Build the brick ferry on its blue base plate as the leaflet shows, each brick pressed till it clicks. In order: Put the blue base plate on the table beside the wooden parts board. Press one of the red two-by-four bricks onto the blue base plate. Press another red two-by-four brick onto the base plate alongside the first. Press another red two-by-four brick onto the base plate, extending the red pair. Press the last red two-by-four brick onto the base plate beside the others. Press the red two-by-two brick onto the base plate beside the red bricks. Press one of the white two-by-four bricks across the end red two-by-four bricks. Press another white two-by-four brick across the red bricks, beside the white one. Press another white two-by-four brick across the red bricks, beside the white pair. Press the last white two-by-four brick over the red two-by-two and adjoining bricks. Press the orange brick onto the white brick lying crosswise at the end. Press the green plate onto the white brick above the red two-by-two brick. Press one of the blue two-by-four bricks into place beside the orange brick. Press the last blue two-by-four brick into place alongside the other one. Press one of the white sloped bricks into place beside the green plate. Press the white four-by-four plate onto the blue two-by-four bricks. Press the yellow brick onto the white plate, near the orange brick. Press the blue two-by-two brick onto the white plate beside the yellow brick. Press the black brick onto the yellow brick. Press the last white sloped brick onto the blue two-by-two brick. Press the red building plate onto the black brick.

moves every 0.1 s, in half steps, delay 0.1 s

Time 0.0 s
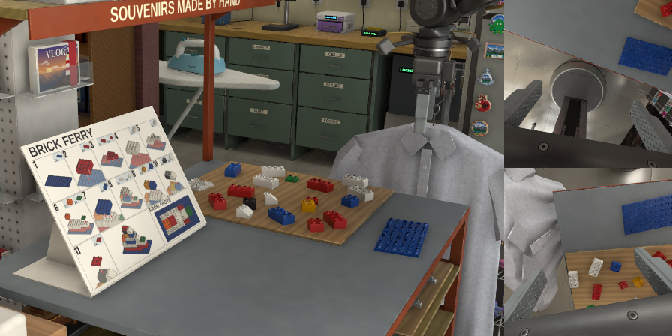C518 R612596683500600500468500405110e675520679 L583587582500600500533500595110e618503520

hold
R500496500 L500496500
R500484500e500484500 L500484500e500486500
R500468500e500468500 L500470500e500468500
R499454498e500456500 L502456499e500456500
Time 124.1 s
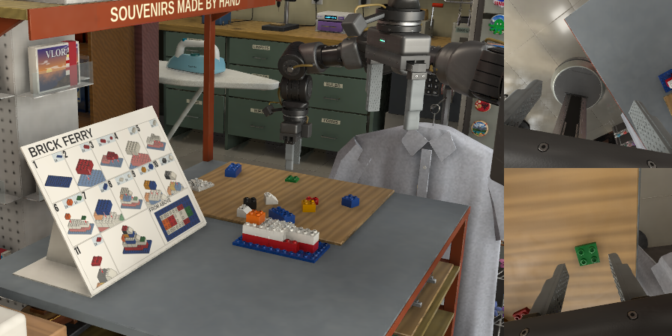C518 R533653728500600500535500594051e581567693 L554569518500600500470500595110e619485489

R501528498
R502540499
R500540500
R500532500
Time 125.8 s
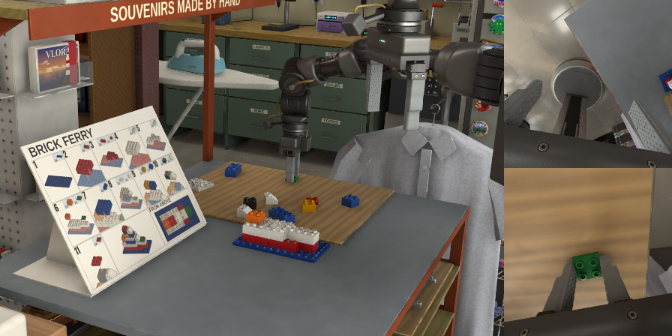C518 R533660727500600500535500594030e581569693 L554569518500600500470500595110e619485489

R503454426498502501500
R505466400
R503478386499502498500
R504488382499502498500
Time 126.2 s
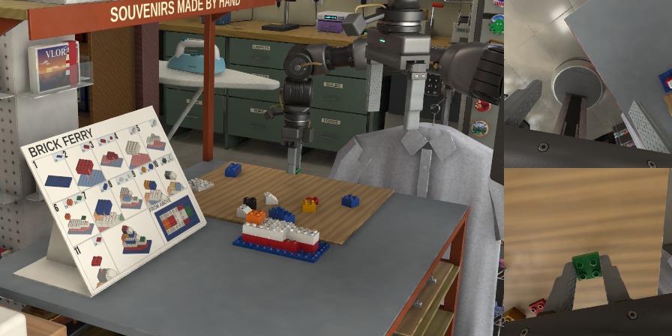C518 R534653712499600500536500593030e591569698 L555569518500600500470500595110e619485489

R503492380
R503492380498504499500
R505490379
R505490379498504499500
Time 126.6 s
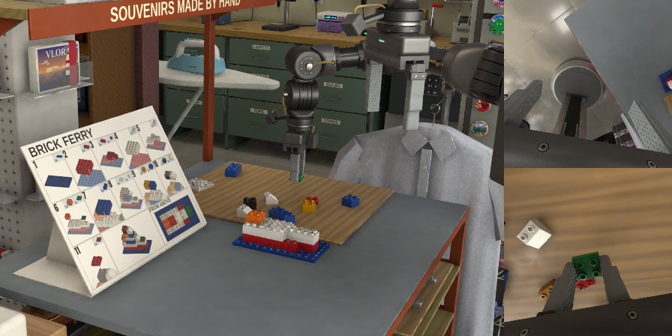C518 R534651688500600501538500592030e591568698 L554569518500600500470500595110e619485489

R505492379
R503492380499504498500
R503492378499504498500
R505492377498504499500
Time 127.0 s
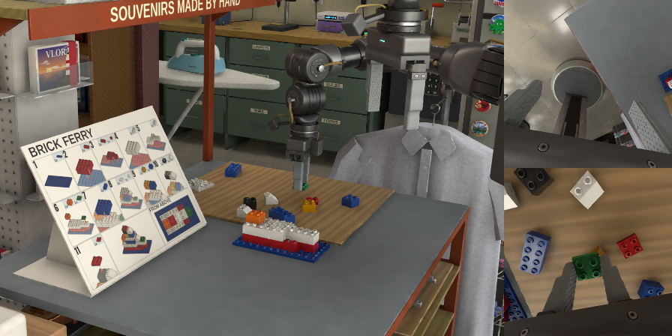C518 R535648664500600501540499592030e582566694 L554569518500600500470500595110e619485489

R505492379498504499500e436478461
R505494379e427472451
R505492377499502498500e419464439
R505492379499502498500e418464429
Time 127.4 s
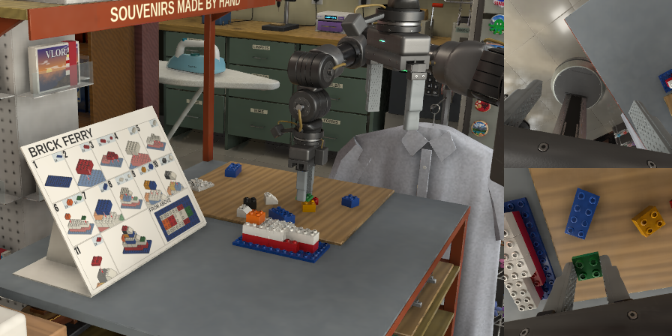C518 R535647640500600500542500591030e568561684 L554569518500600500470500595110e619485489

R503490380e420468422
R505496392498502501500e431480425
R504504409498502501500
R502508439
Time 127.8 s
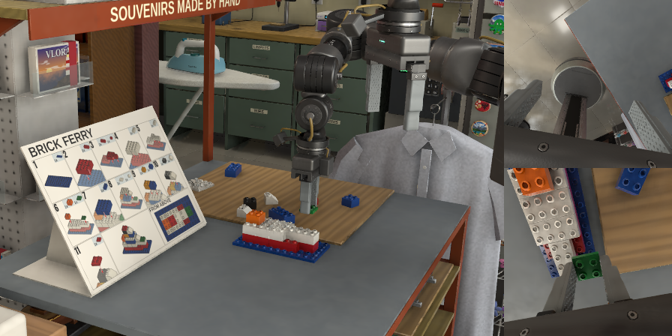C518 R536645617500600501543500590030e553556669 L554569517500600500470500595110e619485489

R502506472
hold
hold
hold
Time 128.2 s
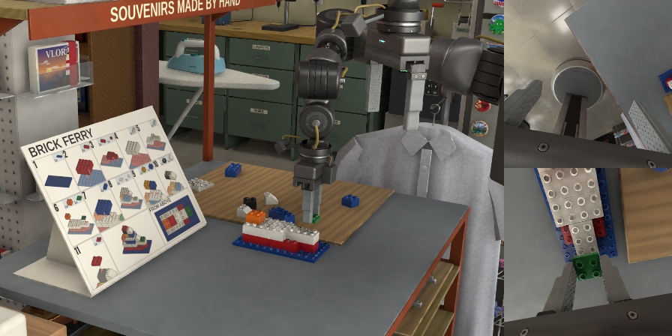C518 R536646612500600500544500590030e551556666 L554569517500600500470500595110e619485489

hold
hold
hold
R500498500
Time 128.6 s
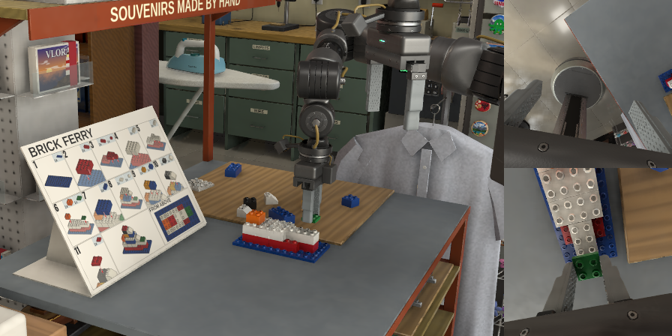C518 R536646612500600500544500590030e551556666 L554569518500600500470500595110e619485489

hold
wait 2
R500520500
R498536501
R500536500
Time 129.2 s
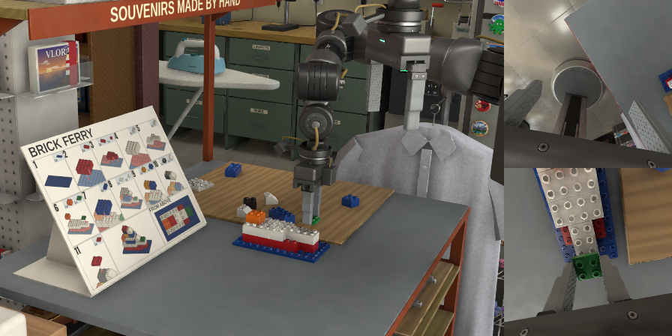C518 R536650612500600500544500590030e550558666 L554569517500600500470500595110e619485489

R498520501
R500514500
R502514499
R502516499
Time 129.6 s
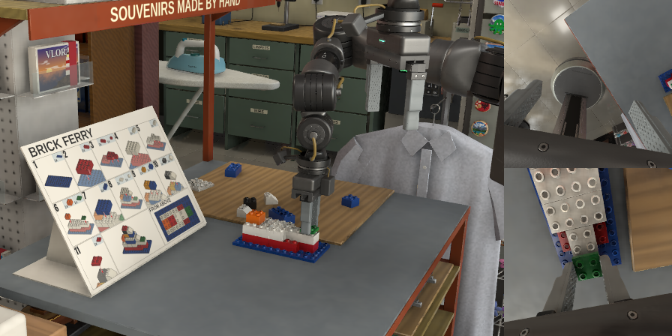C518 R536653612500600500544500590030e550560665 L554569517500600500470500595110e619485489

R502520499
R502522499
hold
hold
R502510499
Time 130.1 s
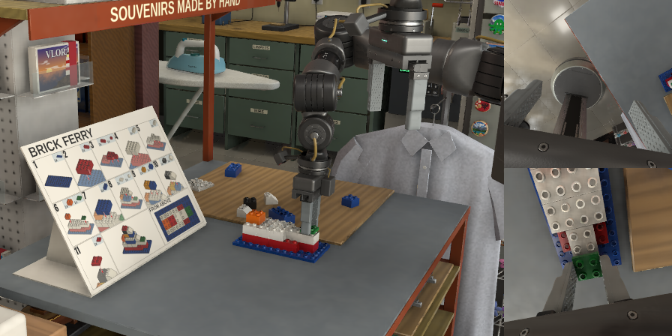C518 R536653612499600500544500590030e550560665 L555569517500600500470500595110e619485489

R502500499
R502494499
R502490499
R502490499
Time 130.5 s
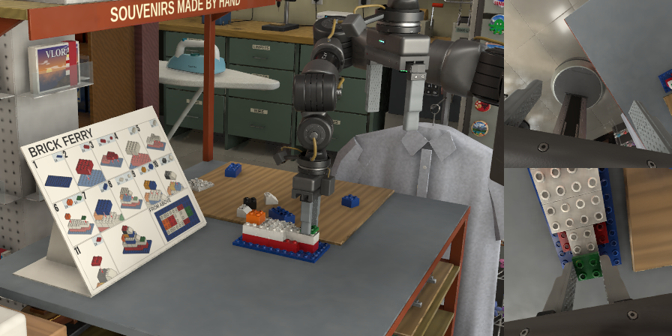C518 R536652612500600500544500590030e550560665 L554569518500600500470500595110e619485489

hold
hold
hold
R500504500
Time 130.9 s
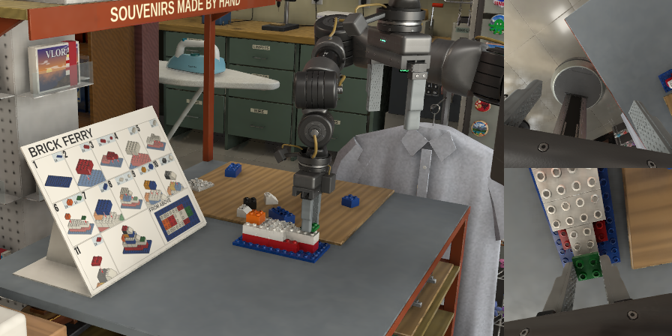C518 R536652612500600500544500590030e550559666 L554569517500600500470500595110e619485489

R502508499
R502512499
R502514499
R500516500
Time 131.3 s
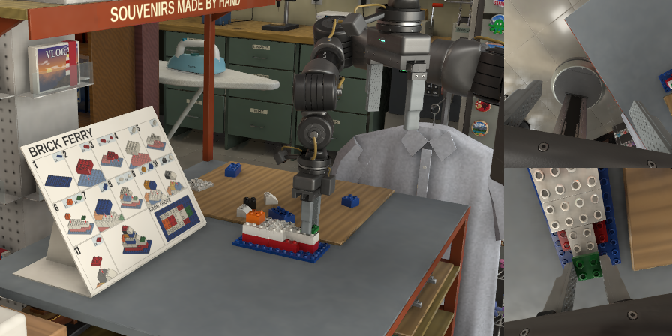C518 R536653612500600500544500590030e550560665 L554569517500600500470500595110e619485489

R500518500
R500516500
hold
R500514500
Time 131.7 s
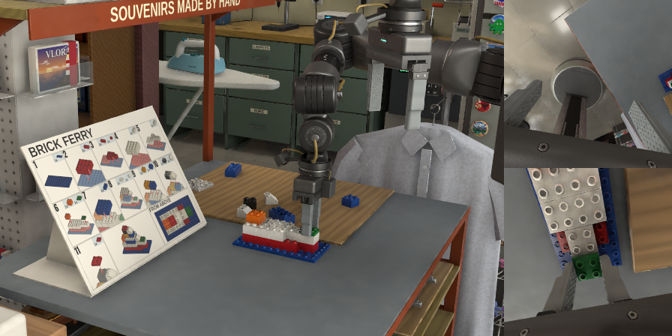C518 R536654612499600500544500590030e550561665 L555569517500600500470500595110e619485489

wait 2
R500506500
R500500500499500498512
hold
R500498500
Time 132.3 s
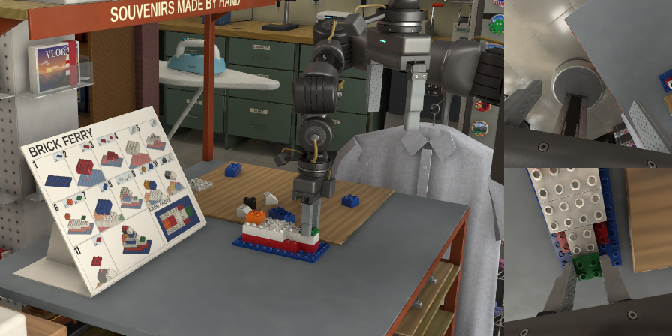C518 R536654612499600500544500590033e550561665 L554569517500600500470500595110e619485489

hold
R500494500
R499476504e505480503
R494456516500500500540
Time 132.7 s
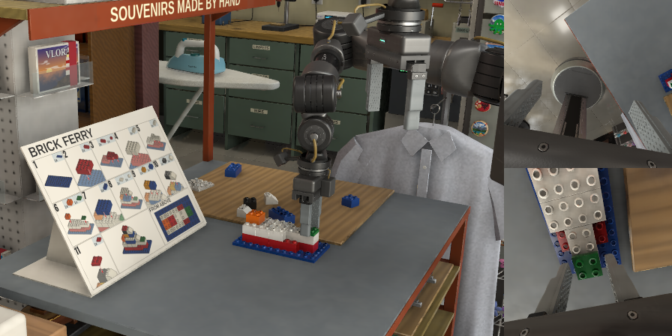C518 R536652612500600500544500590042e550559666 L554569517500600500470500595110e619485489

R485454546502498501500
R476468578504498505500
R468486600505498509500
R464500607505496511500
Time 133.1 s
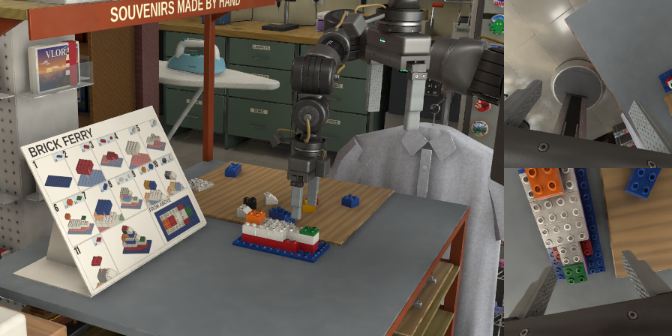C518 R530645628495600502542500591082e559557676 L554569517500600500470500595110e619485489

R462506610506496513500
R462506608507496515500e560514553
R462504608507494517500
R462502608508494519500
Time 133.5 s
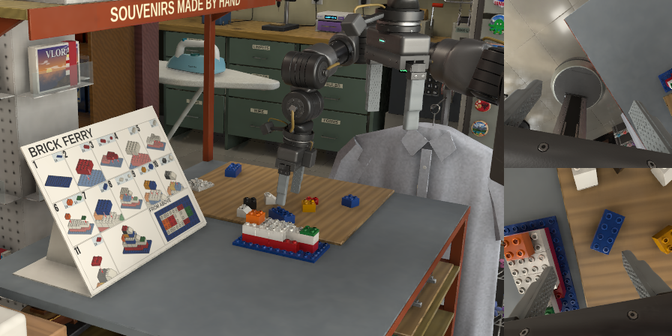C518 R523646648487599505539500592082e571561687 L554569517500600500470500595110e619485489

R462504610510494520500
R462504610510494520500
R460504608508494520500
R460502608506494521500
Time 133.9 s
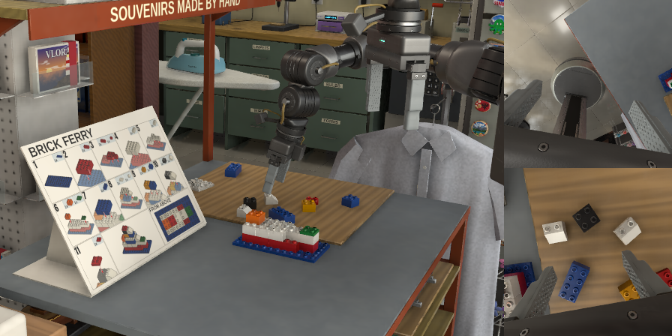C518 R516647670474596510535500594082e583566694 L554569518500600500470500595110e619485489

R460502608508494520500
R462502608508494520500
R460502608509494522500
R459502606507494523500
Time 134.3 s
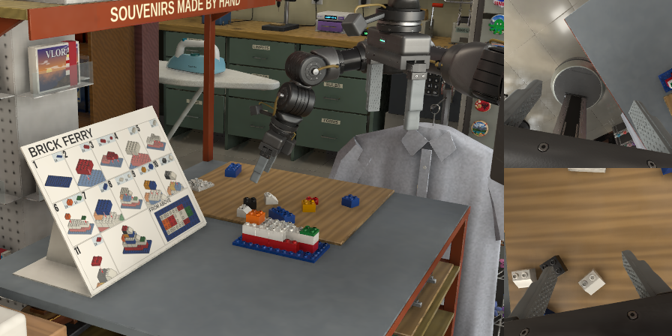C518 R508648692460591513531500595082e593569699 L554569518500600500470500595110e619485489

R459502606506494521500
R459500605506494519500
R459502606506494519500
R461502606505494517500
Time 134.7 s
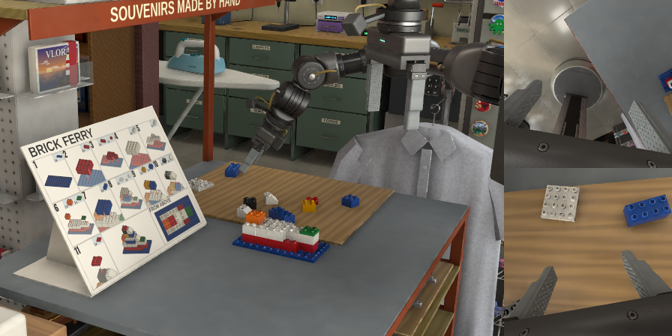C518 R500648714448584515527500596082e595570699 L554569518500600500470500595110e619485489

R461504606505496515500
R461504600504496513500
R465510586503496511500
R473516563502498508500
